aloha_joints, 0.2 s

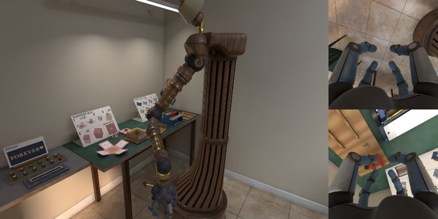R joints 20 37 72 92 -37 -103 -82, 307 -781 175, -1 2 -100, 97 -26 -1, 51, tips 0 -36 179, 35 0 178, 0 35 179, -35 0 178. L joints 15 41 101 81 -42 -76 13, 256 738 -3, 0 0 -100, 52 -86 0, 59, tips 0 40 179, 39 0 179, 0 -39 179, -39 0 179. Torso joints 575. Base. Camera 190 1549 826, 8 -95 -30, -100 -8 0
[0.270, 0.723, 1.768, 1.413, -0.734, -1.327, 0.229, 0.30, 0.000, 0.040, 0.179, 0.039, 0.000, 0.179, 0.000, -0.039, 0.179, -0.039, 0.000, 0.179, 0.351, 0.651, 1.258, 1.600, -0.640, -1.796, -1.429, 0.26, 0.000, -0.036, 0.179, 0.035, 0.000, 0.178, 0.000, 0.035, 0.179, -0.035, 0.000, 0.178, 0.575, 0.000, 0.000, 0.000]

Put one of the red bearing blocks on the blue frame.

[0.270, 0.722, 1.769, 1.413, -0.733, -1.325, 0.229, 0.30, 0.000, 0.040, 0.178, 0.040, 0.000, 0.178, 0.000, -0.039, 0.178, -0.040, 0.000, 0.178, 0.413, 0.659, 1.213, 1.533, -0.621, -1.754, -1.564, 0.26, 0.000, -0.036, 0.178, 0.036, 0.000, 0.179, 0.000, 0.036, 0.179, -0.036, 0.000, 0.178, 0.575, 0.000, 0.000, 0.000]
